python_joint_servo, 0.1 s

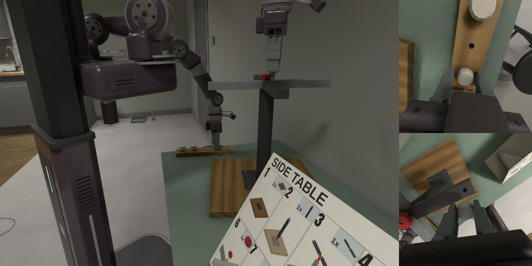R joints 48 -1 30 111 0 41 -166, 264 -414 434, 0 1 -100, -89 -46 0, 31. L joints -21 90 18 42 1 31 161, 499 16 45, 0 -1 -100, 63 78 -1, 43. Torso joints 759. Base. Camera -306 -755 478, 64 70 -32, 73 -68 -4
right.servo_j([0.839, -0.023, 0.523, 1.941, 0.008, 0.709, -2.899])
right.gripper.move(0.031)
left.servo_j([-0.369, 1.563, 0.307, 0.728, 0.021, 0.539, 2.817])
left.gripper.move(0.043)
torso.move(0.759)
base.move(0.000, 0.000, 0.000)

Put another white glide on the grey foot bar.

right.gripper.move(0.026)
left.servo_j([-0.369, 1.579, 0.302, 0.717, 0.021, 0.535, 2.817])
